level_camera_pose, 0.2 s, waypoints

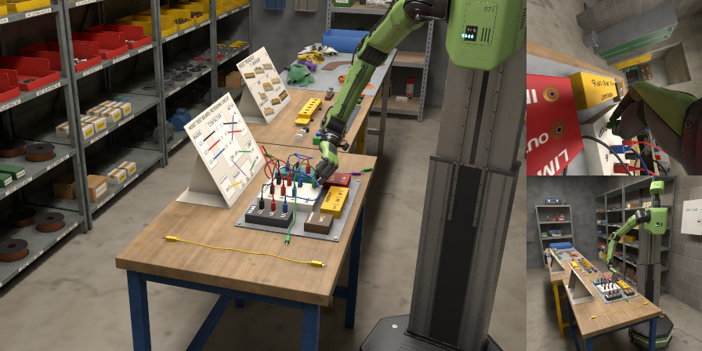R 190 818 1844, -54 79 -29, 27 -16 -95, 0, tips 5 39 123, 16 57 126, 7 46 62, -10 43 56. Base. Camera 1676, 0 40 92, 100 -1 0
R547704711446579471527484405000t500500500i500500500m500500500r500500500 B500500500

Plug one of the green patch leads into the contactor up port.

R547704712446579471528484405000t513531486i507465481
